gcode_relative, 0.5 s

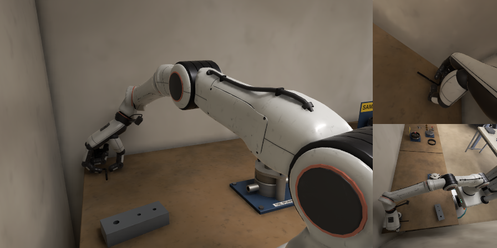R 812 157 -2, 0 1 -100, 16 99 1, 7, tips 24 46 155, 25 87 156, 9 62 105, -14 57 94, -30 55 84. Base. Camera -77 291 399, 85 -45 -26, -47 -88 -3

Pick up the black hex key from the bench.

G91 G1 X0.0 Y0.0 Z0.0 A0.0 B0.0 C0.0 S0.2
M100 (thumb) -0.6 7.3 0.0
M100 (index) 1.5 -7.6 -0.5
